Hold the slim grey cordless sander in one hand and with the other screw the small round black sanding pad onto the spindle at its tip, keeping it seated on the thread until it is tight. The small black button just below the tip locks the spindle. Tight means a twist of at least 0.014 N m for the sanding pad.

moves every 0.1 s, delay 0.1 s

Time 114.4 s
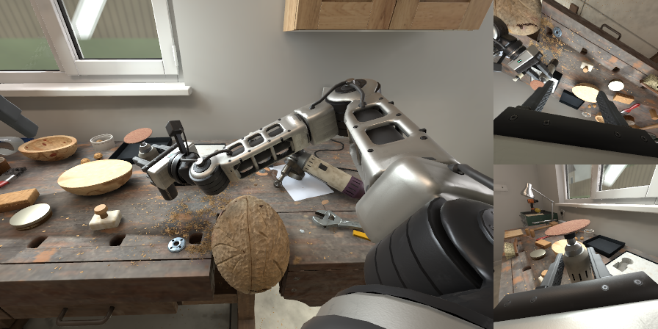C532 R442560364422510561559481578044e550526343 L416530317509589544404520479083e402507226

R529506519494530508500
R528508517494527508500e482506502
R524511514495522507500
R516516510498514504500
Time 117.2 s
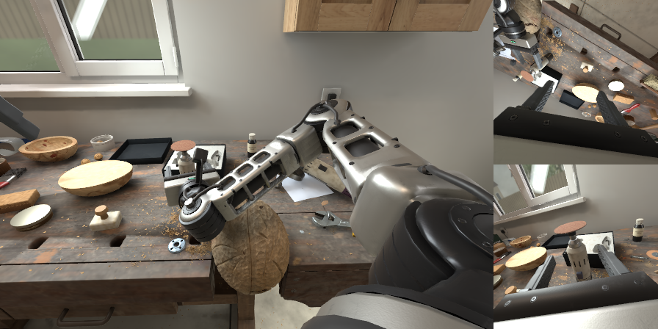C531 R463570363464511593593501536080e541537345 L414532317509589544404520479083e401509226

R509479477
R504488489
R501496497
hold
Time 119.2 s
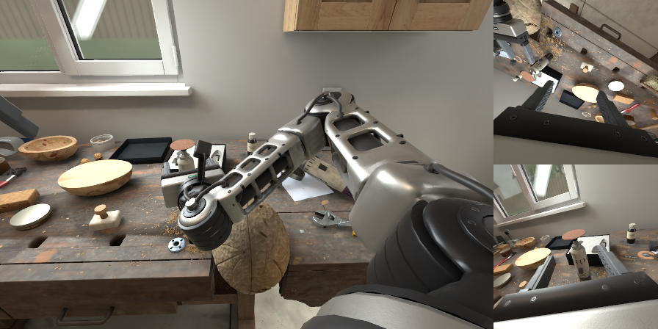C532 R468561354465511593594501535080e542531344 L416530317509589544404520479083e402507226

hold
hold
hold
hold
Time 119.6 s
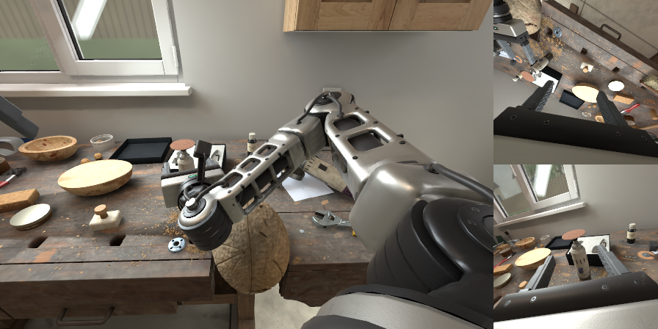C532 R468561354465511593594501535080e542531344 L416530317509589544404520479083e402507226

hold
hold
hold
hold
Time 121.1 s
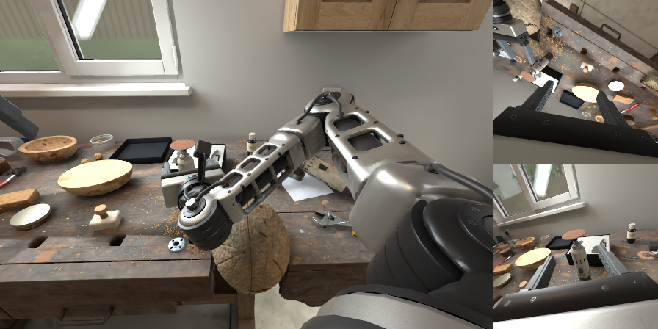C532 R468561354465511593594501535080e542531344 L416530317509589544404520479083e402507226

hold
hold
hold
hold
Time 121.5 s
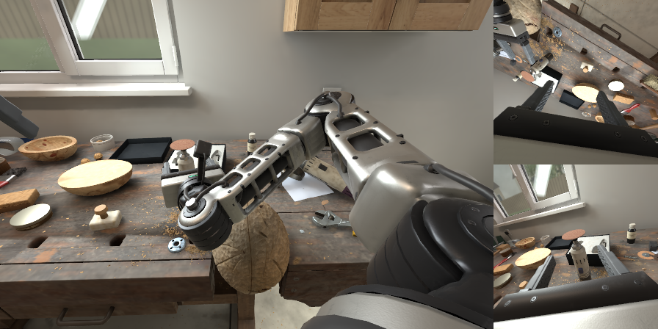C532 R468561354465511593594501535080e542531344 L416530317509589544404520479083e402507226

hold
hold
hold
hold
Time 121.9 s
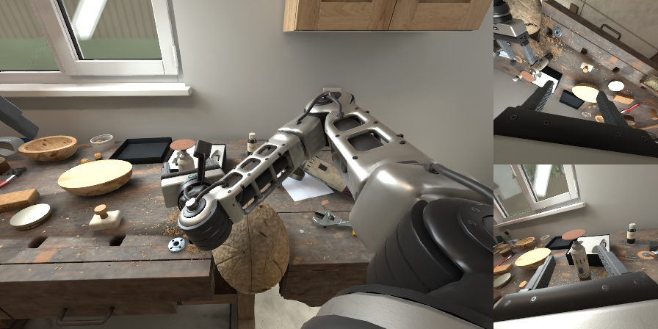C532 R468561354465511593594501535080e542531344 L416530317509589544404520479083e402507226

hold
hold
hold
hold
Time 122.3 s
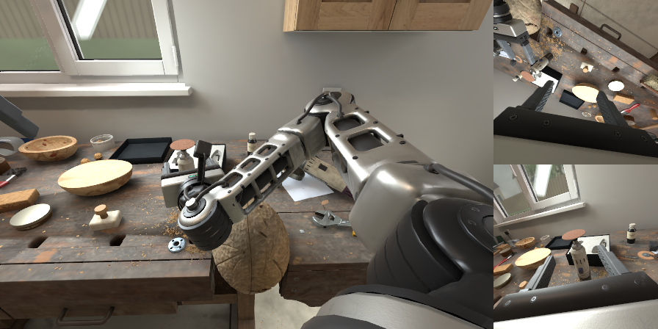C532 R468561354465511593594501535080e542531344 L416530317509589544404520479083e402507226

hold
hold
hold
hold
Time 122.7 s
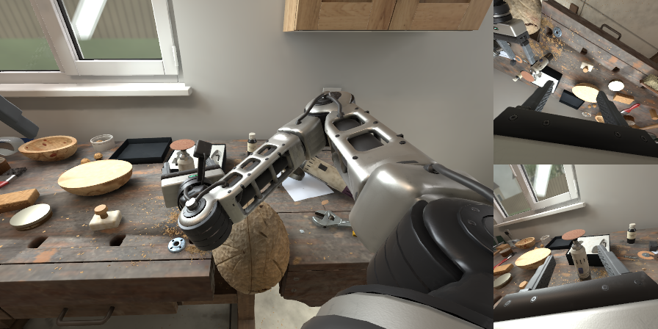C532 R468561354465511593594501535080e542531344 L416530317509589544404520479083e402507226

hold
hold
hold
hold
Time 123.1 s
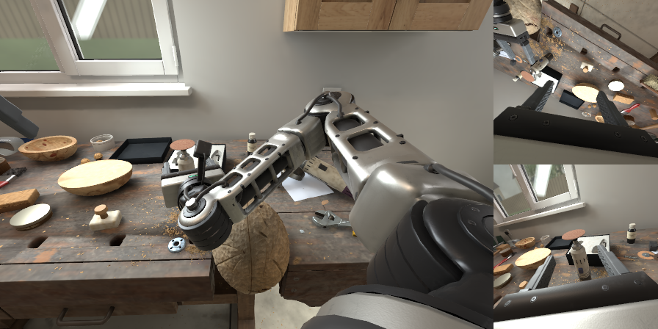C532 R468561354465511593594501535080e542531344 L416530317509589544404520479083e402507226

hold
hold
hold
hold
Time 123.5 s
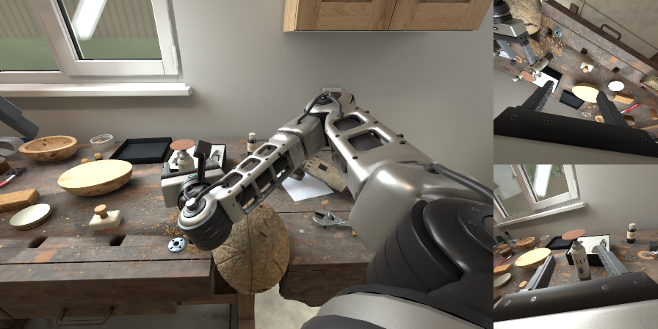C532 R468561354465511593594501535080e542531344 L416530317509589544404520479083e402507226

hold
hold
hold
hold
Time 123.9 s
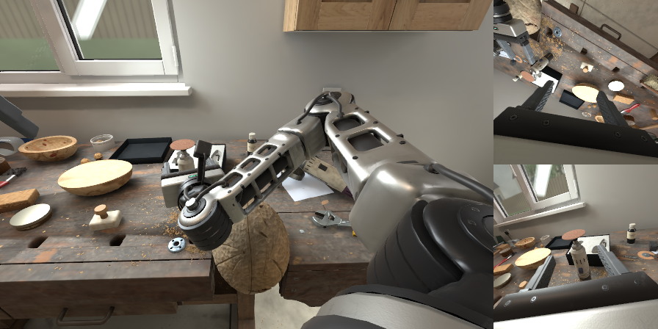C532 R468561354465511593594501535080e542531344 L416530317509589544404520479083e402507226

hold
hold
hold
hold
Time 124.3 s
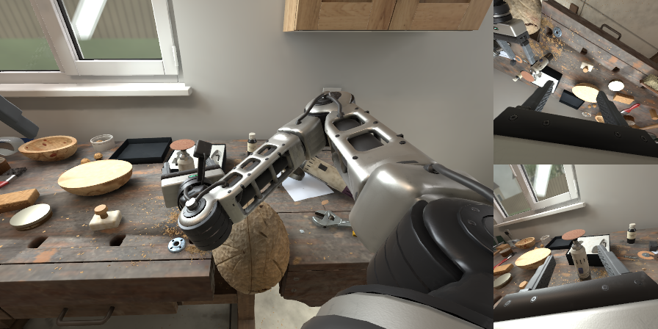C532 R468561354465511593594501535080e542531344 L416530317509589544404520479083e402507226

hold
hold
hold
hold
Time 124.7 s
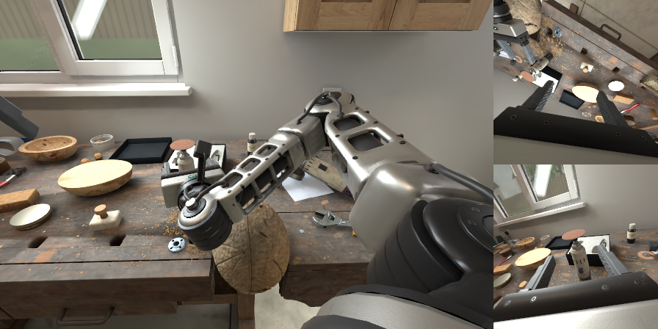C532 R468561354465511593594501535080e542531344 L416530317509589544404520479083e402507226

hold
hold
hold
hold
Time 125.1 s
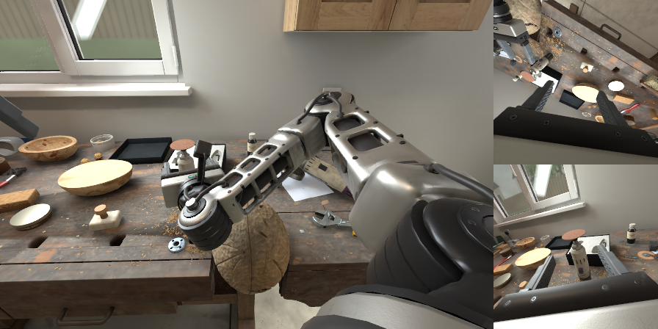C532 R468561354465511593594501535080e542531344 L416530317509589544404520479083e402507226

hold
hold
hold
hold
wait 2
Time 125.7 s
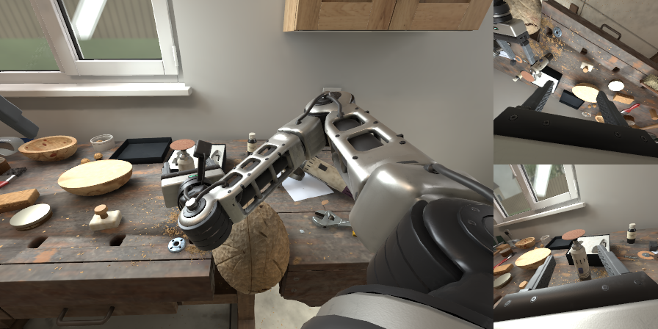C532 R468561354465511593594501535080e542531344 L416530317509589544404520479083e402507226

hold
hold
hold
hold
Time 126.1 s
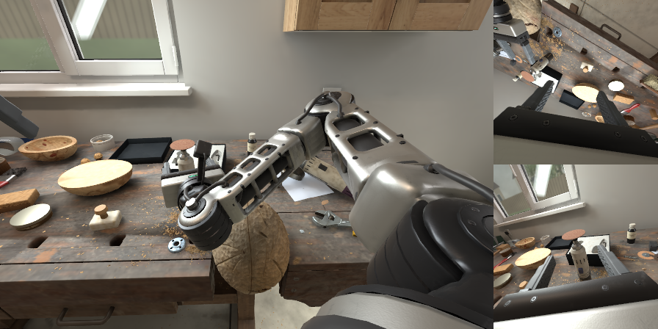C532 R468561354465511593594501535080e542531344 L416530317509589544404520479083e402507226

hold
hold
hold
hold
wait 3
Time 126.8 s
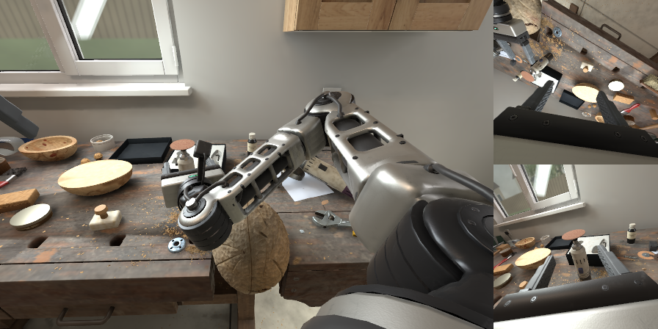C532 R468561354465511593594501535080e542531344 L416530317509589544404520479083e402507226

hold
hold
hold
hold
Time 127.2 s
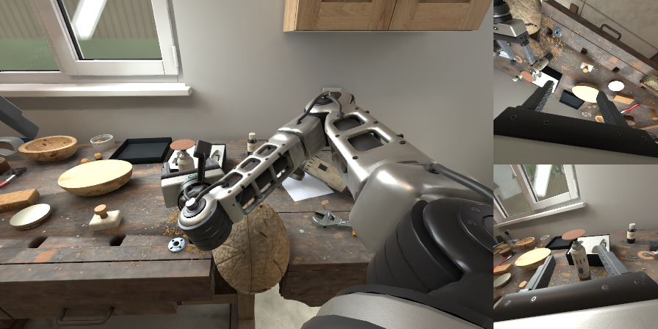C532 R468561354465511593594501535080e542531344 L416530317509589544404520479083e402507226

hold
hold
hold
hold
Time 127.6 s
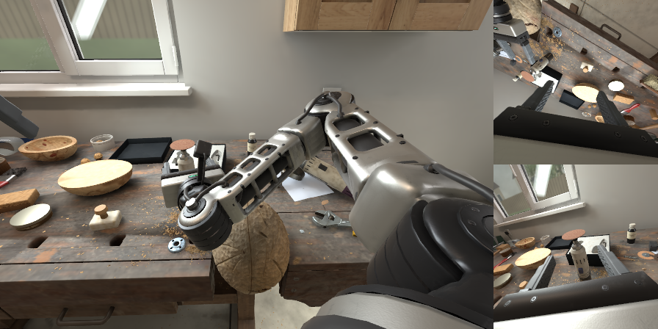C532 R468561354465511593594501535080e542531344 L416530317509589544404520479083e402507226

hold
hold
hold
hold
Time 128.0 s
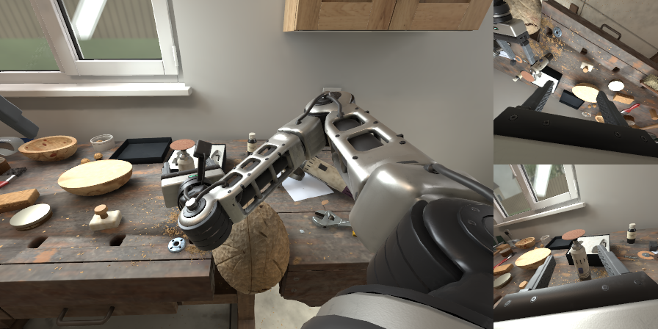C532 R468561354465511593594501535080e542531344 L416530317509589544404520479083e402507226

hold
hold
hold
hold
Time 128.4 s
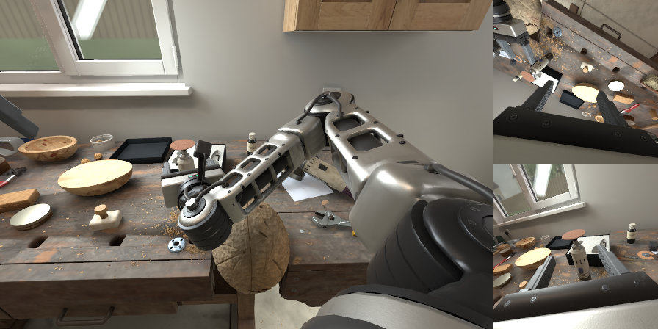C532 R468561354465511593594501535080e542531344 L416530317509589544404520479083e402507226

hold
hold
hold
hold
hold
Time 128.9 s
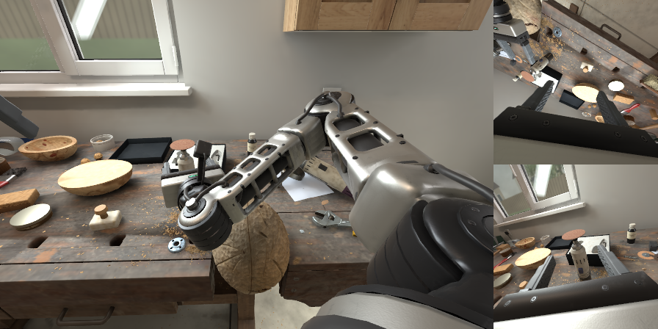C532 R468561354465511593594501535080e542531344 L416530317509589544404520479083e402507226

hold
hold
hold
hold
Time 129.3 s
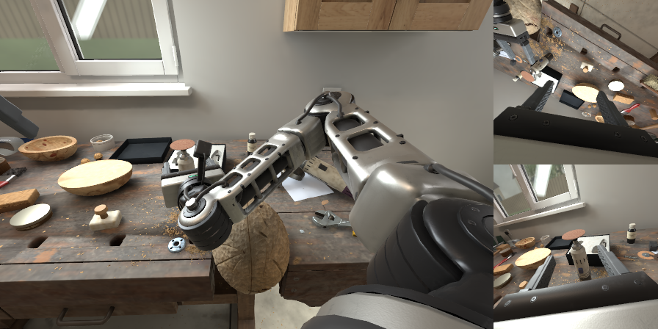C532 R468561354465511593594501535080e542531344 L416530317509589544404520479083e402507226

hold
hold
hold
hold
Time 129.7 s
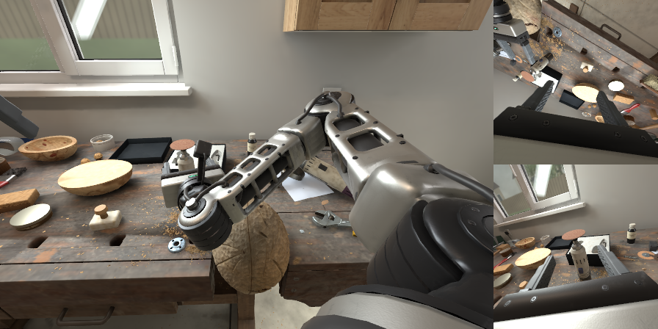C532 R468561354465511593594501535080e542531344 L416530317509589544404520479083e402507226

hold
hold
hold
hold
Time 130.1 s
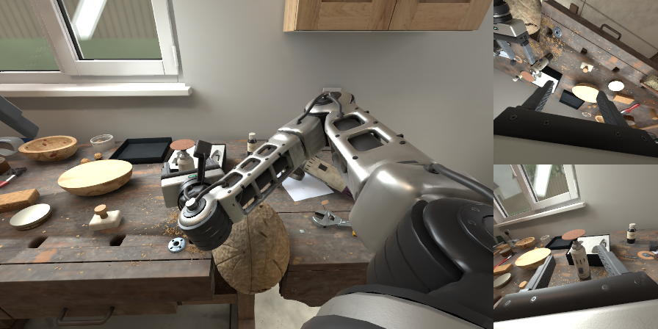C532 R468561354465511593594501535080e542531344 L416530317509589544404520479083e402507226

done
